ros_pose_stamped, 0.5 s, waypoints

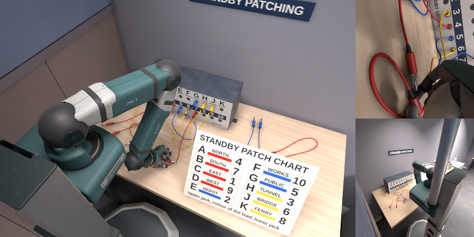R 327 -122 -1, 14 -51 -85, 98 21 4, 3, tips 17 34 106, 18 59 107, 7 44 66. Base. Camera -150 -433 963, 58 30 -76, 42 -91 -5
pose: {position: {x: 0.3273, y: -0.1219, z: -0.0007}, orientation: {x: 0.609, y: 0.743, z: -0.159, w: 0.225}}
gripper: {position: 0.0025}
thumb: {thumb_x: 0.0170, thumb_y: 0.0341, thumb_z: 0.1056}
index: {index_x: 0.0182, index_y: 0.0594, index_z: 0.1073}
middle: {middle_x: 0.0066, middle_y: 0.0438, middle_z: 0.0662}
base: {forward: 0.0000, left: 0.0000, turn_left: 0.000}

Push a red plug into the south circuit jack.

pose: {position: {x: 0.3349, y: -0.1161, z: 0.0417}, orientation: {x: 0.581, y: 0.763, z: -0.171, w: 0.226}}
gripper: {position: 0.0000}
thumb: {thumb_x: 0.0194, thumb_y: 0.0505, thumb_z: 0.0969}
index: {index_x: 0.0219, index_y: 0.0430, index_z: 0.0977}
middle: {middle_x: 0.0066, middle_y: 0.0450, middle_z: 0.0626}
